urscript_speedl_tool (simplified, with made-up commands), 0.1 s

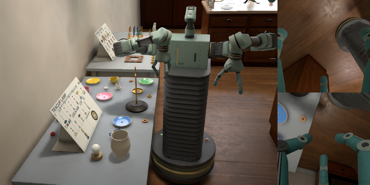R 129 654 1475, 0 100 0, 97 0 -24, 51, tips 0 -34 147, 29 17 147, -29 17 147. L 473 633 1265, 0 100 0, -97 0 24, 142, tips 0 82 147, 71 -41 147, -71 -41 147. Base. Camera 1704, -1 47 89, 100 3 0

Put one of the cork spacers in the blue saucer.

right: speedl(in_tool([-0.063, -0.087, 0.212, 0.00, 0.00, 0.00]), a=5)
right: rq_move(163)
right: set_thumb([0.000, 0.000, 0.000])
right: set_index([0.000, 0.000, 0.000])
right: set_middle([0.000, 0.000, 0.000])
left: speedl(in_tool([0.000, 0.000, 0.000, 0.00, 0.00, 0.00]), a=5)
left: rq_move(0)
left: set_thumb([0.000, 0.000, 0.000])
left: set_index([0.000, 0.000, 0.000])
left: set_middle([0.000, 0.000, 0.000])
set_base([0.000, 0.000, 0.00])
